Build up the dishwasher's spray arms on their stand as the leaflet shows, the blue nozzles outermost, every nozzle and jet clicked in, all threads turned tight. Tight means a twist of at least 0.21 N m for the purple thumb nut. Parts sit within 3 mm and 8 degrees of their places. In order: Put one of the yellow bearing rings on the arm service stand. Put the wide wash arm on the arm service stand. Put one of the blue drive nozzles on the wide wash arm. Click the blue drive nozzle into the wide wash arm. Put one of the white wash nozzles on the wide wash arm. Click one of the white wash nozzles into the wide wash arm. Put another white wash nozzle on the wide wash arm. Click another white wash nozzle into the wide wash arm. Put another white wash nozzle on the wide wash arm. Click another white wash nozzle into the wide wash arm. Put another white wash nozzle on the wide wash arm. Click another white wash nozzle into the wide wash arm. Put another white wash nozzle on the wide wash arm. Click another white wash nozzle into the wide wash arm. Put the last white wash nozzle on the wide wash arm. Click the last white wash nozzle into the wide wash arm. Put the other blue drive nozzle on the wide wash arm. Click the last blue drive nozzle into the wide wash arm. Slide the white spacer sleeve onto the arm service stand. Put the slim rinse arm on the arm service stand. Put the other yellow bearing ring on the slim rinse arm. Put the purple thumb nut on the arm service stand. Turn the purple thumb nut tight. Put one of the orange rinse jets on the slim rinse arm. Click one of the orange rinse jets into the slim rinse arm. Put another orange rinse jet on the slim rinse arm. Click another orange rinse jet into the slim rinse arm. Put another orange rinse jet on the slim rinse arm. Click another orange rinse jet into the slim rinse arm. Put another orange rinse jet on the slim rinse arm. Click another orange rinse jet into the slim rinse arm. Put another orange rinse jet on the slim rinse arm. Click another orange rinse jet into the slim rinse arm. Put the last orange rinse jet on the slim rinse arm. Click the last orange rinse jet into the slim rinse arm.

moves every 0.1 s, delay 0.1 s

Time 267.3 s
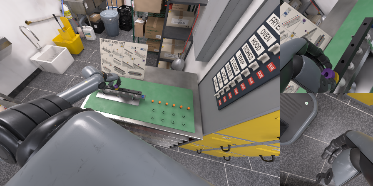C558 R570729179460562433532578554031t517523624i526571625m506571624r485571621e541609166 L460645357501600500422501438020t517474623i525438624m506437624r487459558e391578273 E531557

L500501502501548499500
L500500502501551499500
L500500502500552499500r500499499
L500500502500552500500
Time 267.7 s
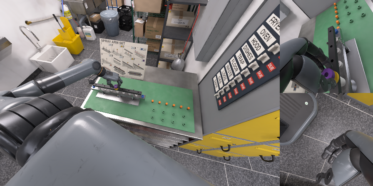C557 R570729179460562433532578554031t517523624i526571625m506571624r485571621e541609166 L460645357502600501400502506020t517474623i525438624m506437624r487458557e394575289 E531557

L501500502500552500500
L501500502500552500500
L501500501501551500500e524500536
L501500501501551501500
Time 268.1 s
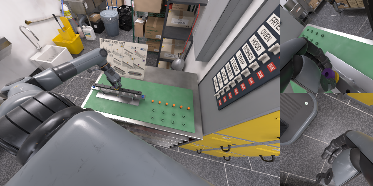C558 R570729179460562433532578554031t517523624i526571625m506571624r485571621e541609166 L460645356503600501433501574020t518474623i525438624m506437624r486457556e404576305 E531557

L501499501500537501500
L502499501499516500500
hold
Lt499480494i499509497
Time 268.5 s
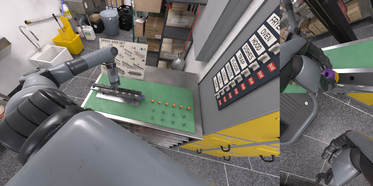C558 R570728179460562433532578554031t517523624i526571625m506571624r485571621e541609165 L459645356503600500469501595020t518474623i525438624m506437624r486457556e408577309 E531557

Lt499482495i499508498m500508497
L502500501500498500500t500492498i500504499m500504499
L502500501500494500500t501500500i500499500m500501500
L502500501500489500500t501501500i500499500m500499500
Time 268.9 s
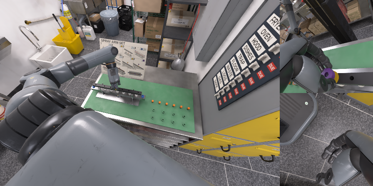C558 R570728179460562433532578554031t517523624i526571625m506571624r485571621e541609165 L459645356503600500467501594021t517474623i525438624m506436625r486457556e408577309 E531557

L502501502500483500500t501501500i500498500m500499500
L501501501500472500500t500502500i500498500m500498500
L501500501500459499500t500504500i500497500m500496500
L500500500500451499500t500505500i501492500m500493499r500501504
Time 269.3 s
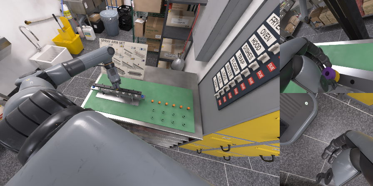C558 R570728179460562433532578554031t517523624i526571625m506571624r485571621e541609165 L460645356502600501437501578026t518477623i525434625m506434625r486457556e402576303 E531557

R500500500 L500500499499449499500t499502500i501492500r500503506
L500500499499449499500i500495500r500502507e476487464
L501500500499449499500i500499500m500499500r500501506
L501500501500451500500i500501500r500500504
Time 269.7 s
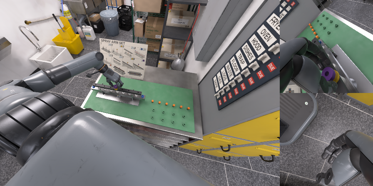C558 R570729179460562433532578554031t517523624i526571625m506571624r485571621e541609166 L460645357502600500401502513036t517480623i526426625m506428624r487460563e392571288 E531557

L500500501500454500500
L501500500500457499500r500500501e491497472
L502500499500458499500r500500501
L502500500500457499500e508542459
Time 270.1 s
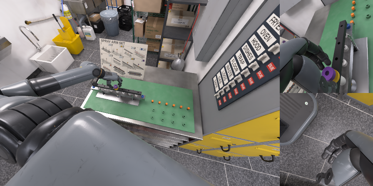C558 R570729179460562433532578554031t517523624i526571625m506571624r485571621e541609166 L459646357502600500415502448036t517479623i526427625m506428624r487460566e388570276 E531557

L502499501501454500500
L501499501501451500500
L501499501500449500500
R500500500 L501500501499448501500
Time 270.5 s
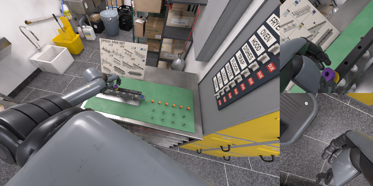C558 R570729179460562433532578554031t517523624i526571625m506571624r485571621e541609166 L460646357503600500468501405035t517479623i526427625m506428624r487460567e401596259 E531557

L501500501499449501500
L500500501500449501500
L500500500499449501500e552533515
L501500500499449501500
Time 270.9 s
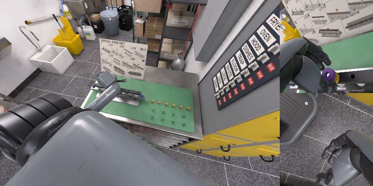C558 R570729179460562433532578554031t517523624i526571625m506571624r485571621e541609166 L459645357504600501543499410035t517479623i526427625m506428624r487460567e423613260 E531557

L501500500499448501500
L501500500498449500500e554515528
L501499500498453500500
L500498501499457501500e568506520
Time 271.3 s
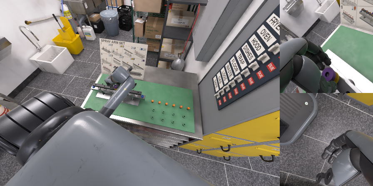C558 R570729179460562433532578554031t517523624i526571625m506571624r485571621e541609166 L459646357504600501593497463035t517479623i526427625m506428624r487460567e445620270 E531557

L501499499499468501500e570502510
L504501497498485501500
L502500498499496501500
hold
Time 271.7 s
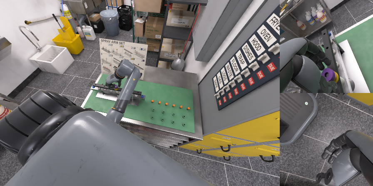C558 R570729179460562433531578554031t517523624i526571625m506571624r485571621e540609165 L459645357503600501600497500036t517479624i526427625m506428624r487460567e462621272 E531557

hold
hold
hold
L503500500
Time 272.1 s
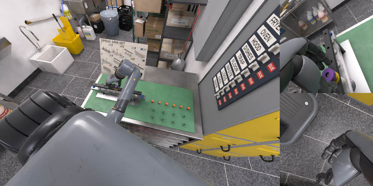C558 R570729179460562433532578554031t517523624i526571625m506571624r485571621e541609166 L459646357503600501600497500036t517479624i526427625m506428624r487460567e463621272 E531557

hold
hold
hold
L500500500500501500500t500495500i500505500m500504500
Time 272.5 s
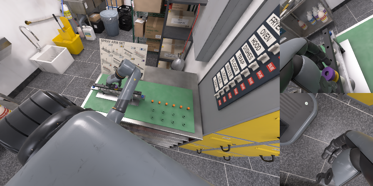C558 R570729179460562433532578554031t517523624i526571625m506571624r485571621e541609166 L459645357503600501600498500036t517479624i526427625m506428624r487460567e463621273 E531557

L500500500500502500500
L500500500500503500500t500495500i499505500m500504500
L500500500500504500500t500496500i499505500m500504500
L499500500500507500500t500496500i499505500m500504500
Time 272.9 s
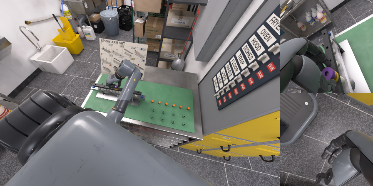C558 R570729179460562433532578554031t517523624i526571625m506571624r485571621e541609166 L459646357503600501600497496026t517474624i525432625m506432624r487460567e462621272 E531557

L499500500500513500500t500501500i500501500m500499500
L500500501500529500500t501493498i500503499m500502499r500500499
L500500501501543500500t501485496i500506498m500506498r500500497e452500475
L500500500501550501500t502480494i499509497m500509497e430493476
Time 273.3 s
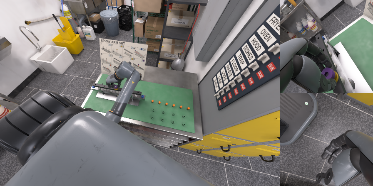C558 R570729179460562433532578553031t517523624i526571625m506571624r485571621e541609165 L459646357503600500594498465022t517473623i525436625m506433624r487460566e450621265 E531557

L500500499501552500500r500500497e429485477
L499500499501552500500t501481494i499509498m500509497r500500497
L499500500501552500500t500481494r500500497
L499500500501552500500r500500497
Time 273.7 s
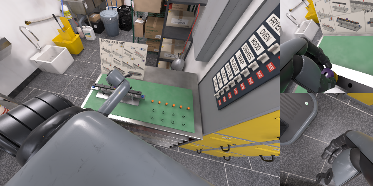C558 R570729179460562433532578554031t517523624i526571625m506571624r485571621e541609166 L460646358502600500543500410019t519472623i525438624m506435624r487460562e424614257 E531557

L499500500501552500500i499508497r500500497e443463497
L499501501501552499500
L499501501501552499500r500499498
L500501502501550500500
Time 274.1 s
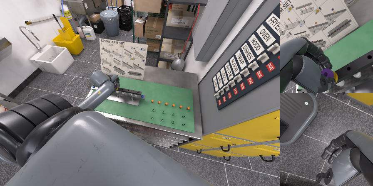C557 R570729179460562433532578554031t517523624i526571625m506571624r485571621e541609166 L460646357502600500467501405019t518472623i525438624m506435624r487460559e400596260 E531557

L500501502501548500500e464444539
L500501502500547500500i500507498r500499499e477450543
L500501503500547500500
R500500500 L500501503500548499500e502482541
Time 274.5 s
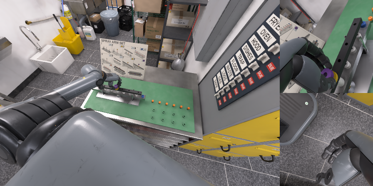C557 R570729179460562433532578554031t517523624i526571625m506571624r485571621e541609166 L460646357501600500413501451019t518472623i525439624m506435624r487458557e390575277 E531557

L501500504501550499500
L501500504501552499500
L502500504500552499500
L502500503500552500500e523503543
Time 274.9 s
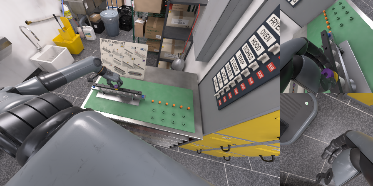C557 R570729179460562433532578554031t517523624i526571625m506571624r485571621e542609166 L460646356502600501403502523019t518472623i525438624m506436624r487458557e396575293 E531557

L503500503501552500500
L503499503501552500500t498480494m500507497r500499499
L503499502500552500500
L504499502500539501500
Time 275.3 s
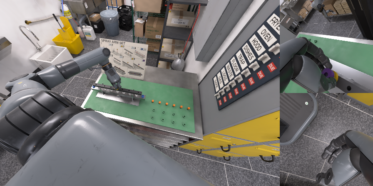C558 R570728179460562433532578554031t517523624i526571625m506571624r485571621e541609166 L460645356503600501446500584019t519472623i525438624m506435624r486458557e406576307 E531557

L505499502500518500500
hold
R501500500 L505499500
L502500500500500500500
